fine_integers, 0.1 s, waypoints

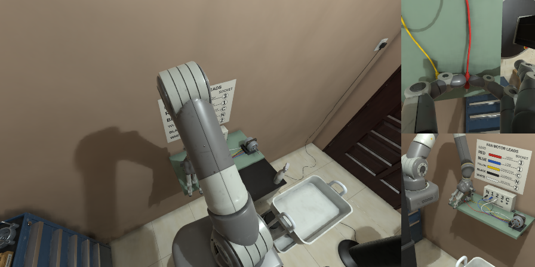R 450 15 19, -1 7 -100, -99 14 2, 4, tips 0 -16 157, 30 99 174, 0 11 159, -30 100 173. Base. Camera 15 129 858, 64 -24 -73, -35 -94 0
44975,1539,1907,-20421,23415,917,358,0,-1618,15655,3034,9939,17358,0,1070,15898,-3034,9986,17340,0,0,0

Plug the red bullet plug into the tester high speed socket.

45288,-2593,6893,-18346,24979,2935,0,0,-498,15014,3034,9944,17349,0,-704,14840,-3034,10002,17327,1,1,-2
